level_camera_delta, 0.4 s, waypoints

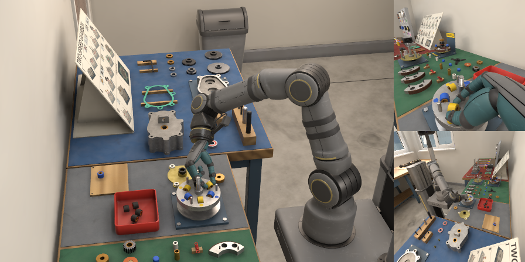R 20 908 1089, 44 70 -56, -79 0 -62, 6, tips 12 25 104, 13 50 105, 6 37 55. Base. Camera 979, -1 56 83, 100 1 0

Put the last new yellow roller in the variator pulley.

R499502501500500500494t500506499i501494498m500500500 B500500500
